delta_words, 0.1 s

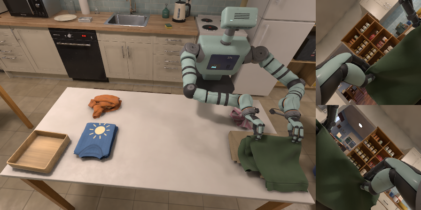R 503 652 457, 4 74 -68, 6 -68 -73, 1, tips 12 27 104, 18 40 105, 2 42 107. L 667 652 446, -14 73 -66, 15 68 72, 1, tips 15 -37 102, 19 -51 106, 3 -50 105. Base. Camera 1610, 2 70 72, 100 -2 0

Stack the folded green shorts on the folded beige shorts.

R right 1 down 12 away 15 tipaway 2 close 1t506535482i496478486m503486491 L right 1 down 12 away 15 tipaway 2 close 1t502474485i498523489m501511495 B500500500
